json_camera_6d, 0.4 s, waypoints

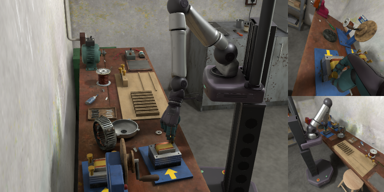R 129 181 1571, -1 89 46, -36 42 -83, 15, tips 13 30 123, 19 61 125, 4 58 125, -10 43 56, -22 42 51. Base. Camera 994, 2 -89 -46
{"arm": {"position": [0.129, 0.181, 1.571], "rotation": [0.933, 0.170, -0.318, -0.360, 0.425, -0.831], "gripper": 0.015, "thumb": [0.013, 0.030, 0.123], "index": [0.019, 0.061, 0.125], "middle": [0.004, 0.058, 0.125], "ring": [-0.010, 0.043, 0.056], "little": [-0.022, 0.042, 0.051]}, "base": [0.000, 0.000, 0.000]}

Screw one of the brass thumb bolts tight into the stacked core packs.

{"arm": {"position": [0.128, 0.180, 1.573], "rotation": [0.815, 0.276, -0.509, -0.579, 0.366, -0.729], "gripper": 0.000, "thumb": [0.020, 0.064, 0.107], "index": [0.020, 0.039, 0.116], "middle": [0.005, 0.042, 0.115], "ring": [-0.010, 0.043, 0.056], "little": [-0.021, 0.041, 0.052]}, "base": [0.000, 0.000, -0.001]}
